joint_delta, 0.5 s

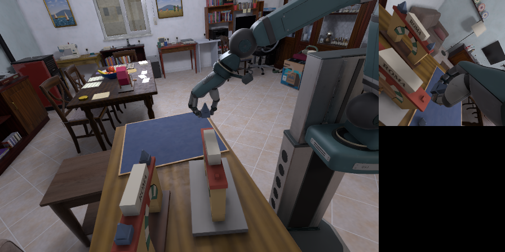R joints 95 3 112 27 -14, 19 -506 293, -15 -1 -99, 11 -99 0, 25, tips 16 25 124, 20 66 125, 5 65 124. Torso joints 636. Base. Camera 573 -522 589, -85 -6 -53, -2 100 -9

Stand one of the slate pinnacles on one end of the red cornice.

R515528550425490485t500512497i500494499m500495499 B500500500
